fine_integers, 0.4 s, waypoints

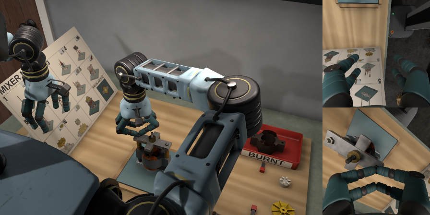R 474 -27 143, 0 0 -100, -52 86 0, 1, tips 19 -8 108, 19 8 108, -19 6 108, -19 -6 108. L 391 194 215, 1 -1 -100, -100 6 -1, 74, tips 18 45 131, 19 -45 131, -19 -45 131, -19 45 131. Base. Camera -116 -324 780, 72 27 -64, 34 -94 -1
47409,-2749,14284,-8452,30254,34,61,1858,-841,10832,1857,840,10844,-1857,584,10797,-1857,-607,10754,39126,19387,21485,-21584,22818,-121,7420,1841,4519,13096,1857,-4521,13100,-1857,-4502,13097,-1857,4512,13103,0,0,0

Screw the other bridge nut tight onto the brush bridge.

46060,-1961,14284,-20875,23468,10,853,1858,-1240,10832,1857,1288,10827,-1857,937,10741,-1857,-960,10699,39151,19376,21467,-21581,22816,-116,7558,1820,4558,13054,1857,-4549,13096,-1857,-4503,13091,-1857,4511,13107,7,48,5
